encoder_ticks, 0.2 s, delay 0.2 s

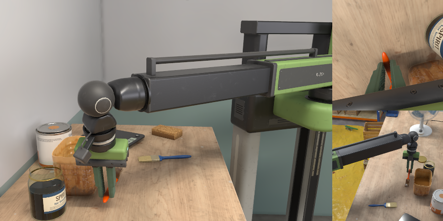R joints 75 371 -13 -99 -53, 215 -836 928, -25 10 -96, -38 -92 1, 14. Torso joints 674. Camera 930 -949 1329, -90 33 -27, 34 94 2
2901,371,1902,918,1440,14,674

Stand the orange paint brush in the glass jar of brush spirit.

2901,372,1902,918,1440,0,684
